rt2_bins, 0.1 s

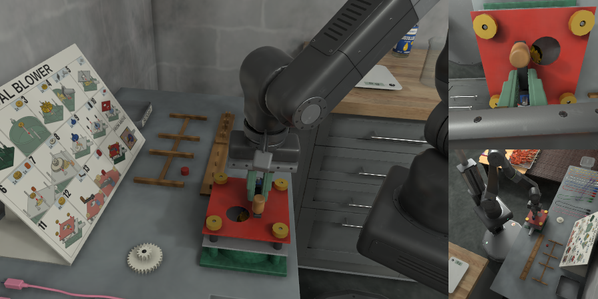R 345 241 114, 3 -6 -100, 86 51 0, 13. Base. Camera 145 662 514, 46 -70 -55, -82 -57 3

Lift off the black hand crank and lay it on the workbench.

0 128 128 128 130 130 128 254 128 128 128
